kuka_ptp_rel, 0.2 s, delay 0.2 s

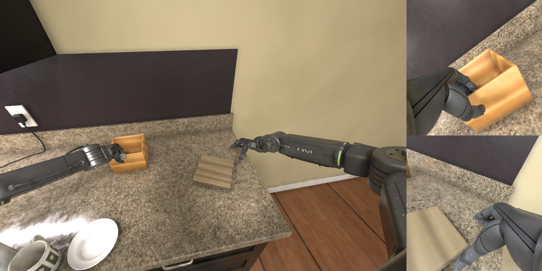R joints 85 57 -107 83 -82 20 -155, 626 -266 81, 6 45 -89, 100 3 8, 80, tips 13 -7 104, 18 85 106, 3 85 105, -10 86 102, -23 82 89. L joints 86 45 -106 83 39 -38 78, 682 245 91, 25 -9 -96, -96 -12 -24, 19, tips 13 -23 104, 18 -54 105, 3 -54 105, -10 -55 102, -23 -56 92. Torso joints 814. Camera 141 -17 583, 78 -15 -60, -19 -98 0

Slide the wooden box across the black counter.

R: PTP_REL {A1 0.03, A2 0.02, A3 -0.03, A4 0.05, A5 -0.06, A6 -0.01, A7 0.07}
R: GRIP(79.5)
L: PTP_REL {A1 0.01, A2 0.03, A3 0.01, A4 0.05, A5 -0.02, A6 -0.01, A7 0.01}
L: GRIP(7.5)
L: SET_thumb({thumb_x 0.1, thumb_y -2.5, thumb_z 0.1})
L: SET_index({index_x 0.0, index_y 2.9, index_z 0.1})
L: SET_middle({middle_x 0.0, middle_y 2.9, middle_z 0.1})
L: SET_ring({ring_x 0.0, ring_y -2.4, ring_z 0.2})
L: SET_little({little_x 0.9, little_y -4.2, little_z 0.1})
